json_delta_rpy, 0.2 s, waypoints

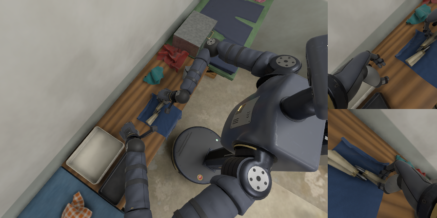R 474 -14 29, 0 -3 -100, 99 -10 1, 11, tips 15 32 124, 24 58 126, 6 59 125, -10 42 56, -22 42 51. L 494 244 102, -5 -13 -99, -94 34 0, 35, tips 15 -22 124, 24 -72 126, 6 -72 125, -10 -40 66, -21 -39 59. Base. Camera 311 347 876, 14 -35 -92, -85 -52 7

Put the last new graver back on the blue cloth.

{"right": {"position": {"x": 0.0, "y": -0.1, "z": -0.4}, "grip": 0.00, "thumb": {"thumb_x": 0.0, "thumb_y": -1.0, "thumb_z": 0.0}, "index": {"index_x": 0.0, "index_y": -1.0, "index_z": 0.0}, "middle": {"middle_x": 0.0, "middle_y": -1.0, "middle_z": 0.0}, "ring": {"ring_x": 0.3, "ring_y": -0.1, "ring_z": 0.1}, "little": {"little_x": 0.4, "little_y": 0.0, "little_z": 0.0}}, "left": {"position": {"x": 0.1, "y": 0.0, "z": -0.1}, "thumb": {"thumb_x": 0.1, "thumb_y": 0.3, "thumb_z": 0.0}, "index": {"index_x": 0.0, "index_y": -0.1, "index_z": 0.0}, "middle": {"middle_x": 0.0, "middle_y": -0.1, "middle_z": 0.0}, "little": {"little_x": -0.6, "little_y": 0.0, "little_z": -0.5}}}
